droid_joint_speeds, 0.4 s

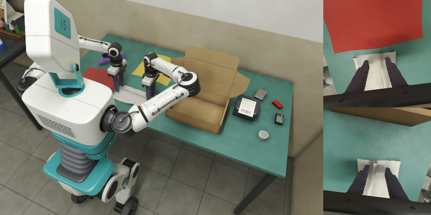R joints 109 38 -112 105 -73 79 -29, 423 -169 33, -10 0 -100, -100 -1 10, 45. L joints 100 19 -101 95 104 -83 -16, 420 41 33, -10 0 -100, 100 1 -10, 45. Torso joints 258. Base. Camera -360 -579 1018, 58 25 -77, 40 -91 1

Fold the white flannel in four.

[0.07, 0.08, -0.02, 0.25, -0.24, -0.13, 0.20, 0.78, 0.07, 0.03, -0.03, 0.21, -0.22, 0.10, 0.20, 0.82, 0.000, 0.000, 0.000, 0.000]
